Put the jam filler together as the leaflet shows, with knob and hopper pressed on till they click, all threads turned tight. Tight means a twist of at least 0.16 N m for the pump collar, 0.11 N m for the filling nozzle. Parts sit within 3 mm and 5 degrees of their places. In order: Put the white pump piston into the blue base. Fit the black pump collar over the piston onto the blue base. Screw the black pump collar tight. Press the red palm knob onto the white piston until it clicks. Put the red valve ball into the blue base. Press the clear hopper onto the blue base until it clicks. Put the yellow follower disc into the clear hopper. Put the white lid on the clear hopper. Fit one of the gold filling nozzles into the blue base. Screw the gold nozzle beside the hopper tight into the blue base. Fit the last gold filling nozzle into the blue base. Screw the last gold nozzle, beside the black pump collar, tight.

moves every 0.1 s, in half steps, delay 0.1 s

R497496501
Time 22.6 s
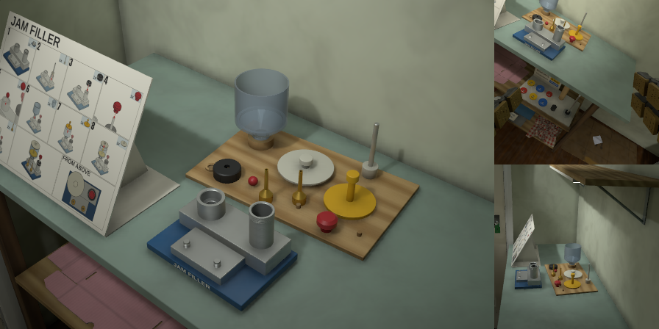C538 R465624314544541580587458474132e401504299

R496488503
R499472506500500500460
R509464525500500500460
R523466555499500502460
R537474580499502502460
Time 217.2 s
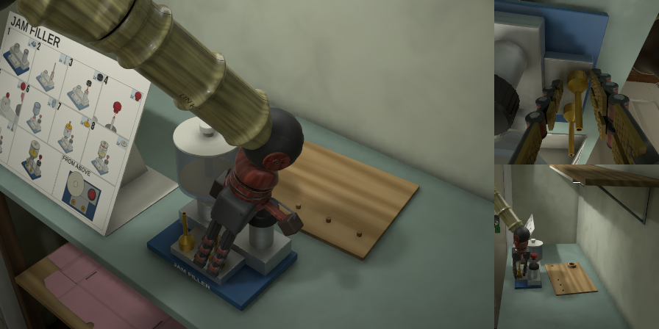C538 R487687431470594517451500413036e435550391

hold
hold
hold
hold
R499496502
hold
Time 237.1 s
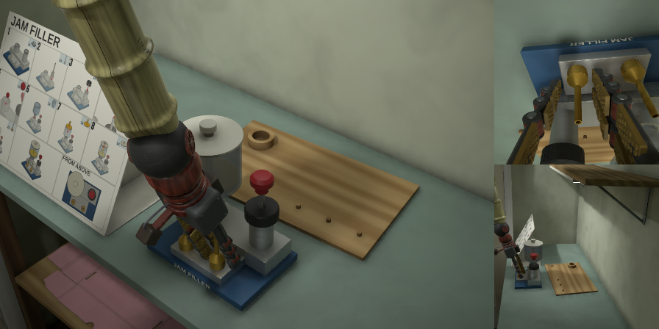C538 R489687432520594529417500556041e439523397

R484498492501376503500
R489500490499376502495
R497500489497378501500
R502498492498390499500
R503494499501402498500
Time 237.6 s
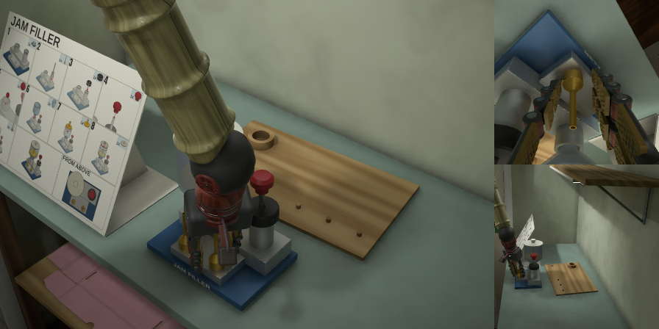C538 R486688430485594531408499460038e447530392

R503494504501408498500
R501494503499422497500
R500494500499438497500
R498496499500464500500
R499496502500488500500
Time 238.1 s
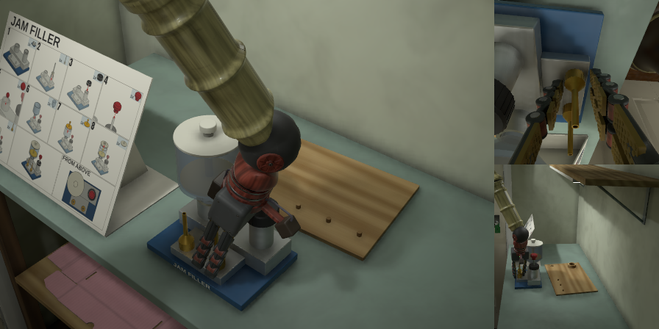C538 R487687430470594517449500414036e449536396

hold
R500496500
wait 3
R497498501
hold
R498498499
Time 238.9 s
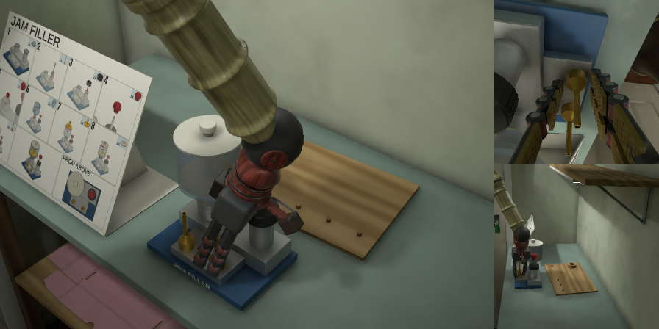C538 R487687431470594516451500413036e449537397

hold
hold
R498496499500500500483
hold
hold
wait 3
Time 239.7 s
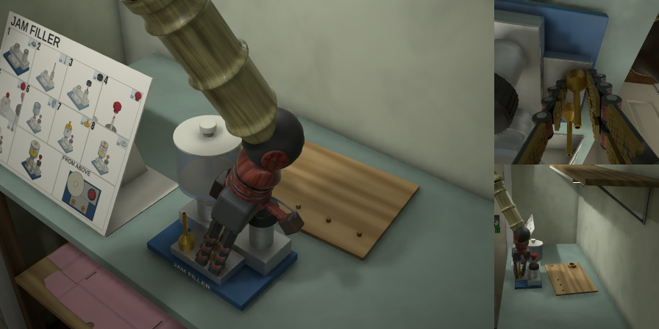C538 R487687431470594516451499413025e449537396

hold
hold
R497498501500510500500
R496498500500532500500
R496498500500556500500
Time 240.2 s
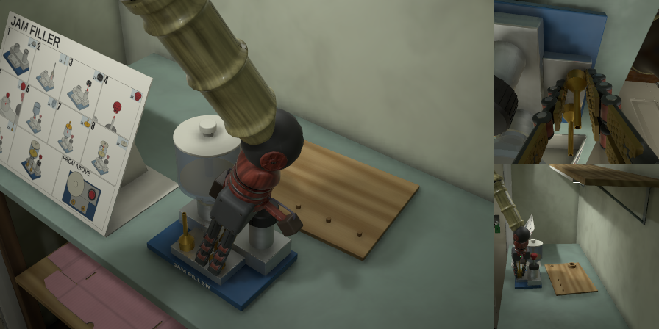C538 R487687431472594520442500419025e449536395

R496498500500576500500
R496498500499590502500
R496498500499594502500
R496498500498594504500
R496498500498592504500
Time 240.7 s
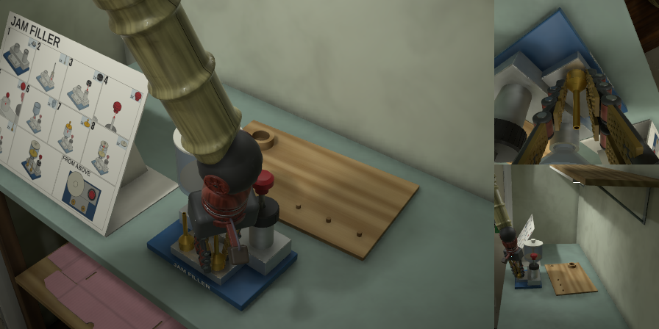C538 R487687431496594535401501486025e446528391

R495496502498590504500
R496496500500586504500
R496496500500582504500
R494498499501580503500
R494498499501578503500
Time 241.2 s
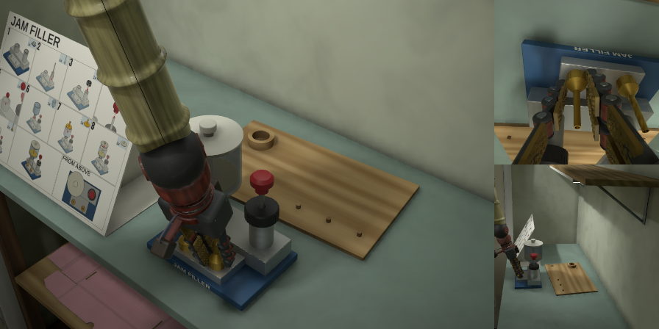C538 R488687431521594528420500560025e439524397

R494498499501576503500
R494498499501570503500
R492498498502566501500
R492498498502574501500e428542503
R492498498502592501500
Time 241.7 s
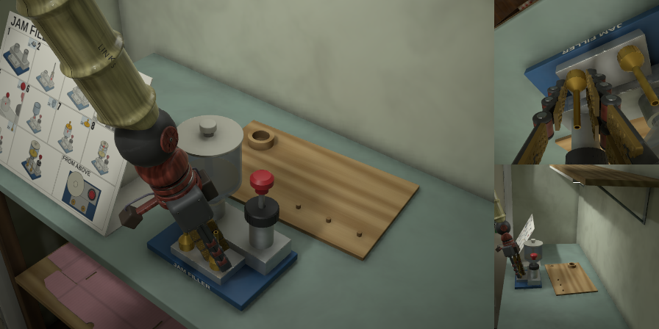C538 R488687431532594511469500595025e420531397

R492498498502596501500
R492498498503576499516
R492498498502542501500
hold
hold
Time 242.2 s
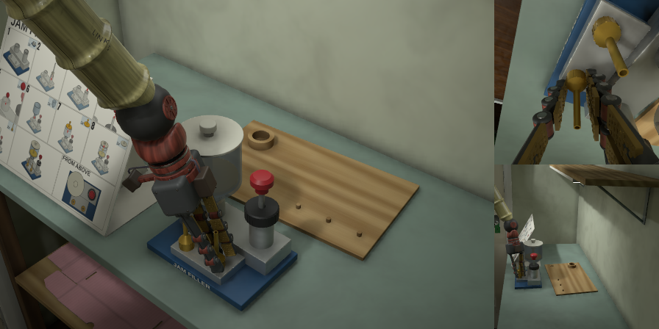C538 R487688431533594492524500597027e413537401

hold
hold
hold
R501498498501480498500
R499498497501458498500
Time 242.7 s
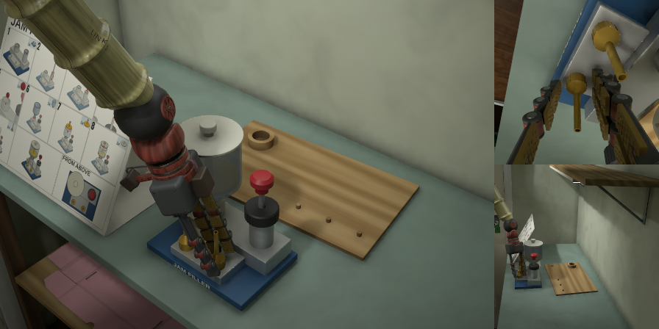C538 R487688431533594495518499598041e413536400

R497496496500434500500
R499496497500416500500
R502498496500416500500
R501498498500424500500
R500498500500428500500
